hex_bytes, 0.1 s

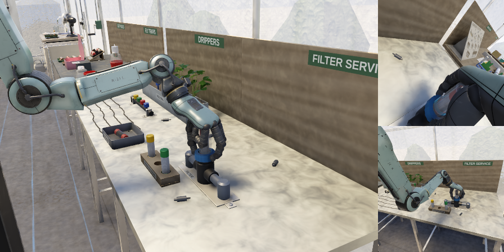R 26 399 868, 0 100 0, 80 0 -60, 49, tips 18 21 149, 31 89 150, 8 90 150, -13 52 67. Base. Camera 500, -2 35 94, 100 5 0

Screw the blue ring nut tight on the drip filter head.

8047FE8008067F2905B32800800800800800800800800800800800800800800800
